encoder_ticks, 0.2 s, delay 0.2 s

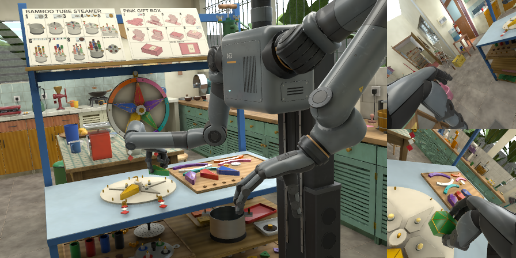R joints -2 11 29 88 -19 -116 125, 260 -558 929, 0 0 -100, -95 -30 0, 41, tips 16 17 123, 26 76 124, 6 73 124, -13 42 57. L joints 48 134 -97 134 -159 -17 -123, 301 368 1082, 18 -10 -98, -86 47 -20, 96, tips 17 13 122, 29 -106 123, 6 -107 125, -18 -107 121. Torso joints 852. Base. Camera 699 951 1381, -38 -91 -18, -92 40 -7
2030,2171,2383,3046,1831,733,3472,41,16,17,123,26,76,124,6,73,124,-13,42,57,2599,3578,942,3575,236,1850,645,96,17,13,122,29,-106,123,6,-107,125,-18,-107,121,852,0,0,2048

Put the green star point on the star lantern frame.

2120,2190,2362,2899,1830,782,3528,26,18,35,120,25,65,123,6,66,122,-13,41,57,2600,3579,940,3574,236,1848,644,96,17,13,122,29,-106,124,6,-107,125,-18,-107,121,852,0,0,2048
